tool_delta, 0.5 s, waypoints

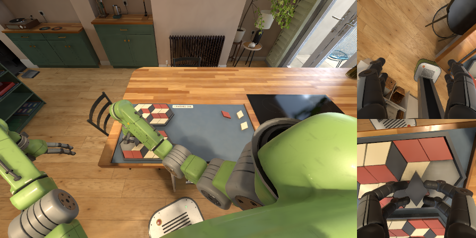R -228 659 354, 1 100 0, -100 1 5, 27, tips 18 -22 130, 18 21 131, -18 20 131, -18 -21 131. L -543 561 197, 0 100 0, 75 0 67, 126, tips 18 74 147, 18 -74 147, -18 -74 147, -18 74 147. Base. Head -25 53. Camera 714, 0 80 61, 100 0 0

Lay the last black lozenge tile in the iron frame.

R516537507498500495485t500505498i500492496m500492496r500509496 L500500500500500500500 B499500500
